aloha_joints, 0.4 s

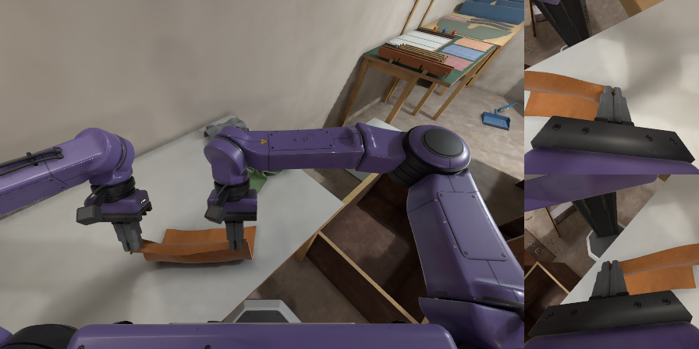R joints 100 12 88 103 95 106 -124, 278 58 991, -49 0 -87, 0 100 0, 5. L joints 146 76 39 131 -8 -132 100, 276 289 990, -49 0 -87, -1 100 0, 5. Torso joints 718. Base. Head 0 52. Camera 126 0 1427, 62 0 -78, 0 -100 0
[2.551, 1.327, 0.673, 2.292, -0.138, -2.296, 1.738, 0.05, 1.739, 0.207, 1.534, 1.798, 1.658, 1.854, -2.170, 0.05, 0.718, 0.000, 0.000, 0.000, -0.001, 0.901]

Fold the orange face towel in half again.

[2.504, 1.360, 0.612, 2.337, -0.178, -2.277, 1.741, 0.07, 1.651, 0.206, 1.510, 1.835, 1.676, 1.802, -2.129, 0.07, 0.718, 0.000, 0.000, 0.001, 0.000, 0.901]
